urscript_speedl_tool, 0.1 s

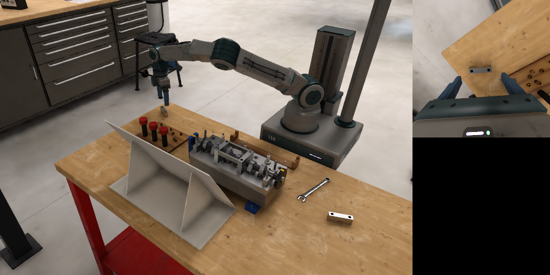R -204 695 1294, 0 100 0, 42 0 -91, 92. Base. Camera 783, 0 58 81, 100 0 0

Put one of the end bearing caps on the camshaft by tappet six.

speedl(in_tool([0.000, -0.006, 0.054, -0.02, 0.02, -0.01]), a=5)
rq_move(41)
set_base([0.000, 0.000, 0.00])
